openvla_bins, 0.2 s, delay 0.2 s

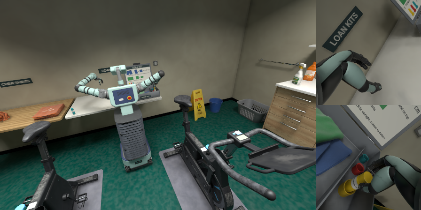R -48 -266 2079, 5 83 56, -25 -53 81, 22, tips 12 21 104, 18 56 105, 4 55 105. L -843 -318 1967, 10 79 60, -10 61 -78, 50, tips 13 -8 104, 18 -71 105, 3 -70 105. Base. Camera 822, -8 -89 -46

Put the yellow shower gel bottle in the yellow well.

129 132 130 128 128 128 24 128 128 128 128 128 128 128 128 128 128 128 128 128 128 128 157 128 128 128 128 128 128 128 128 128 128 128 128
